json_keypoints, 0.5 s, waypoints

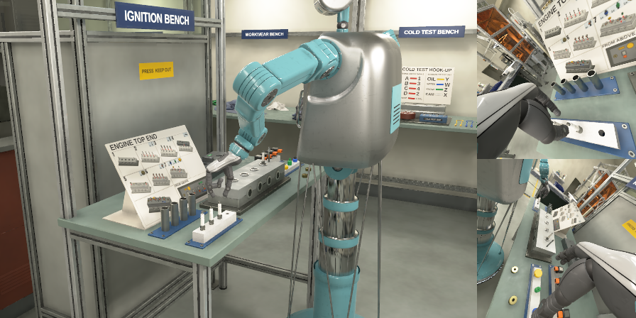R 268 -400 263, -1 0 -100, 51 86 0, 96, tips 15 -12 123, 24 105 124, 6 106 125. L 285 386 123, 0 0 -100, -77 -64 0, 12, tips 15 -28 124, 15 -66 126, 6 -43 74. Base. Camera -393 1513 572, 46 -85 -25, -88 -48 0
{"right": {"points": [268.5, -400.3, 383.1, 238.3, -450.1, 263.2, 297.1, -350.1, 263.0], "thumb": [15.1, -12.0, 123.1], "index": [24.0, 105.4, 124.3], "middle": [6.0, 106.1, 125.3]}, "left": {"points": [284.7, 386.4, 243.4, 272.7, 375.9, 123.4, 297.1, 396.2, 123.3], "thumb": [14.8, -28.0, 124.1], "index": [15.1, -66.1, 125.5], "middle": [6.4, -43.3, 74.1]}, "base": [0.0, 0.0, 0.000]}

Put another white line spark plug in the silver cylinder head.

{"right": {"points": [268.4, -400.2, 382.8, 238.2, -450.0, 263.0, 296.9, -350.0, 262.7], "thumb": [15.0, -11.9, 123.1]}, "left": {"points": [285.4, 385.6, 205.1, 273.5, 375.1, 85.1, 297.7, 395.4, 85.1], "thumb": [14.7, -28.1, 124.1], "index": [15.8, -65.1, 125.6], "middle": [6.3, -43.5, 73.7]}, "base": [-0.1, 0.0, 0.000]}
